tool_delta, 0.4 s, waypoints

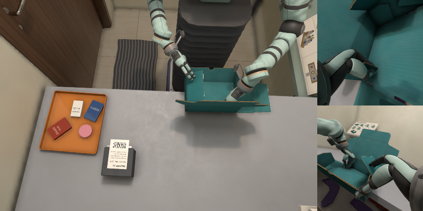R 131 841 459, 62 70 -35, 9 -50 -86, 81, tips 13 -11 103, 18 80 106, 4 90 105. L 302 915 336, 3 100 3, 66 -4 75, 0, tips 11 -32 103, 18 -40 105, 2 -43 104. Base. Camera 1779, -1 94 33, 100 1 0

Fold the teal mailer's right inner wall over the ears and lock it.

R490535519507498503500t500501500i501499500m500500500 L499501509499501500500t508466479i497524485m503512494 B500500500
